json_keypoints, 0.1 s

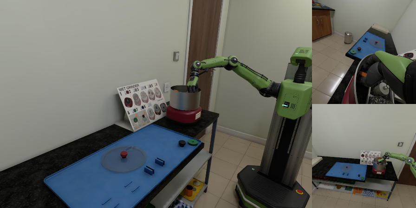R 577 -457 201, -8 23 -97, 98 20 -4, 9, tips 15 34 124, 24 58 126, 5 58 125, -10 43 56. Base. Camera 1623 298 569, -63 -70 -33, -75 66 3
{"arm": {"points": [587.1, -484.5, 317.6, 562.6, -459.5, 201.9, 591.3, -453.7, 200.8], "thumb": [14.7, 33.7, 124.4], "index": [24.0, 57.7, 126.1], "middle": [5.5, 58.3, 125.3], "ring": [-10.1, 43.0, 55.8]}, "base": [0.0, 0.0, 0.000]}

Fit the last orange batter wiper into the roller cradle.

{"arm": {"points": [587.1, -484.5, 321.5, 567.2, -458.9, 205.6, 586.8, -454.9, 204.8], "thumb": [14.7, 35.7, 123.9], "index": [24.0, 56.7, 125.6], "middle": [5.5, 57.8, 124.8], "ring": [-10.1, 43.0, 55.7]}}
